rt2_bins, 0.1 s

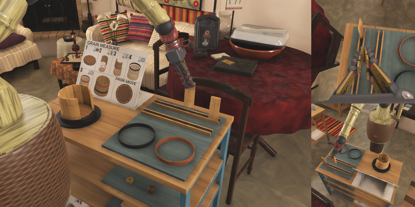R 758 -270 198, 10 -42 -90, -98 -19 -2, 9. Base. Camera -274 -741 766, 72 46 -51, 53 -85 -1

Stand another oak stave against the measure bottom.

0 118 142 127 130 127 142 255 128 128 128
